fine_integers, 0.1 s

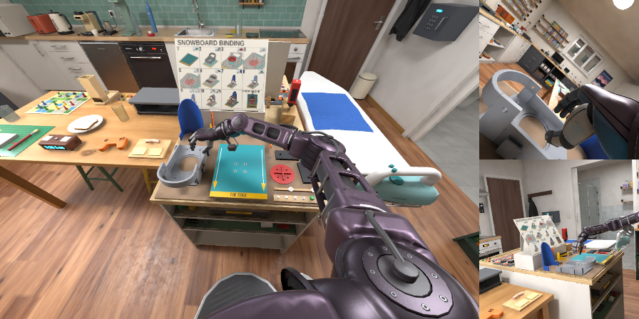R 592 -43 111, 17 40 -90, 38 82 44, 30, tips 12 18 104, 18 61 105, 3 61 105, -10 62 102, -23 64 92. Base. Head -21 48. Camera 125 -31 550, 62 -24 -75, -36 -93 0
59238,-4307,11109,6339,29162,6779,3032,1225,1832,10444,1763,6128,10538,342,6120,10481,-1040,6153,10231,-2291,6359,9154,0,0,0,-3709,8443

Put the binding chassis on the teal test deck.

59391,-4692,10773,6224,29185,6528,3068,1211,1785,10450,1761,6152,10490,342,6140,10486,-1045,6199,10228,-2271,6375,9165,1,1,1,-3708,8443
